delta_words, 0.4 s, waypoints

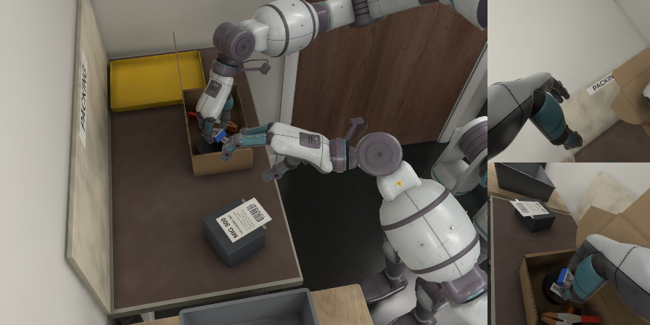R -80 997 856, -1 100 -1, -58 -1 -82, 25, tips 21 26 153, 23 86 155, 9 56 79. L 10 778 586, -70 71 5, 71 70 -6, 92, tips 22 -2 153, 30 -114 155, 6 -114 154. Base. Camera 1888, 0 80 60, 100 0 0

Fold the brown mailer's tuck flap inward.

R left 11 up 67 away 70 tipnear 7 cw 7 tipleft 6 open 18t500487500i499515500m500499509 L left 50 up 10 away 70 ccw 4 tipright 5 close 33t499482500i500517500m500518500 B500500500
